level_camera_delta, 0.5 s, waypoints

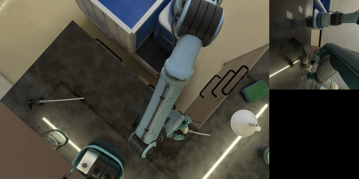R 198 1113 -102, 66 66 -35, 26 24 93, 33, tips 18 21 148, 18 91 149, 7 52 88, -12 48 79, -25 46 71. Camera 1161, 0 100 5, 100 0 0

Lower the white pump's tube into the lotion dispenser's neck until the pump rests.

R512520493500500500502t500499500i500501500m500500500r500500501l500500500
